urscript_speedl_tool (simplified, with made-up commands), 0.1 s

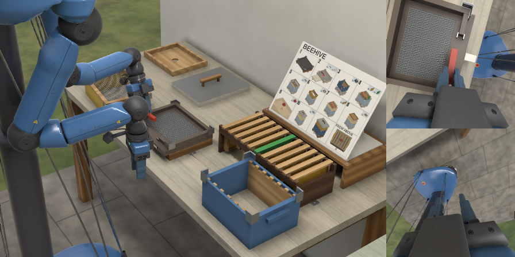R -159 1143 1522, -1 100 0, 36 0 -93, 40. L -173 1260 2063, 25 92 -31, -78 0 -63, 13. Base. Camera 1381, 0 54 84, 100 -1 0

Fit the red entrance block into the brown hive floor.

right: speedl(in_tool([0.000, 0.000, 0.000, 0.00, 0.00, 0.00]), a=5)
right: rq_move(146)
left: speedl(in_tool([0.000, 0.000, 0.000, 0.00, 0.00, 0.00]), a=5)
left: rq_move(255)
set_base([0.039, -0.165, -0.01])
